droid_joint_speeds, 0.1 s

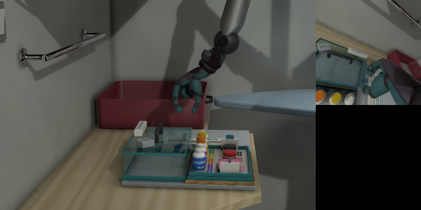R joints -7 53 5 112 8 -22 -1, 536 113 163, -1 10 -99, 100 4 0, 31, tips 15 24 124, 23 70 126, 6 70 125, -10 40 66, -21 39 58. Torso joints 857. Base. Camera -86 1557 541, 44 -87 -23, -90 -44 -2

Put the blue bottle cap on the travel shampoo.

[0.35, 0.59, 0.13, -0.57, -0.75, 0.05, -0.27, 0.67, 0.000, 0.000, 0.000, 0.000, 0.000, 0.000, 0.000, 0.000, 0.000, 0.000, 0.000, 0.000, 0.000, 0.000, 0.000, 0.000, 0.000, 0.000, 0.00]
